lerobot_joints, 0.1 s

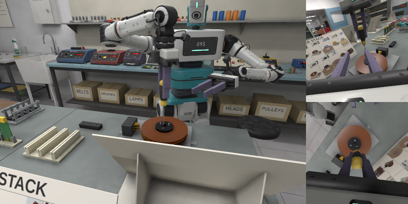R joints 112 53 -96 93 104 -102 125, 469 -302 227, -1 0 -100, 100 10 -1, 29. L joints 58 31 -74 116 -143 22 22, 451 -141 210, 35 -92 -16, -94 -34 -10, 52. Torso joints 385. Base. Camera 1046 -474 463, -89 20 -41, 22 97 -1
{"right_j1.pos": 112.0, "right_j2.pos": 53.4, "right_j3.pos": -95.7, "right_j4.pos": 93.3, "right_j5.pos": 104.3, "right_j6.pos": -101.7, "right_j7.pos": 125.0, "right_grip.pos": 22, "left_j1.pos": 57.7, "left_j2.pos": 31.0, "left_j3.pos": -73.8, "left_j4.pos": 116.4, "left_j5.pos": -143.0, "left_j6.pos": 21.8, "left_j7.pos": 22.0, "left_grip.pos": 41, "t1.pos": 385.2, "forward.pos": 0.0, "left.pos": 0.0, "turn_left.pos": 0.0}

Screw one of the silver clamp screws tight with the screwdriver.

{"right_j1.pos": 110.9, "right_j2.pos": 53.4, "right_j3.pos": -94.4, "right_j4.pos": 93.5, "right_j5.pos": 103.6, "right_j6.pos": -102.2, "right_j7.pos": 101.9, "right_grip.pos": 15, "left_j1.pos": 57.6, "left_j2.pos": 31.0, "left_j3.pos": -73.8, "left_j4.pos": 116.4, "left_j5.pos": -143.1, "left_j6.pos": 21.8, "left_j7.pos": 21.9, "left_grip.pos": 41, "t1.pos": 385.4, "forward.pos": 0.0, "left.pos": 0.0, "turn_left.pos": 0.0}
